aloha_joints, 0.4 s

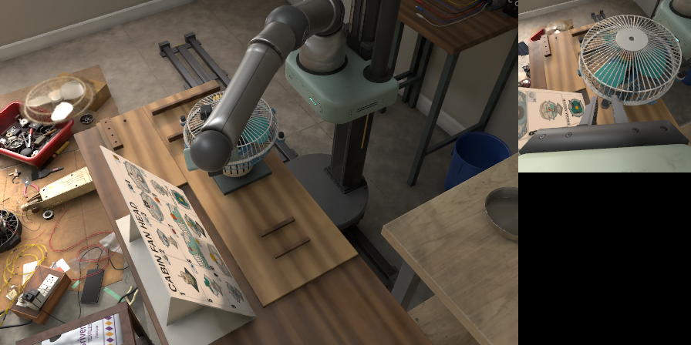R joints -43 60 -8 44 -17 109 139, 543 313 1018, -18 -62 -76, -97 25 3, 24. Torso joints 530. Base. Camera 744 1024 1797, -27 -60 -76, -89 45 -4
[-0.746, 1.052, -0.144, 0.762, -0.293, 1.901, 2.433, 0.22, 0.530, 0.000, 0.000, 0.000]

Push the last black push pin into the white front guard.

[-0.744, 1.036, -0.146, 0.787, -0.295, 1.891, 2.431, 0.22, 0.530, 0.000, 0.000, 0.000]
